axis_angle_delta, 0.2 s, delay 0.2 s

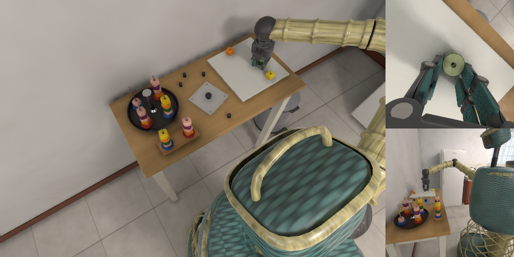R 749 -256 37, 15 -15 -98, -71 -71 0, 33. Base. Camera 50 148 905, 44 -3 -90, -19 -98 -6

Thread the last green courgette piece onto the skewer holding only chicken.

position: -0.3 2.1 5.4; rotation: 0.61 -0.36 0.70 0.1; gripper: 3.0
base: 0.0 0.0 0.0
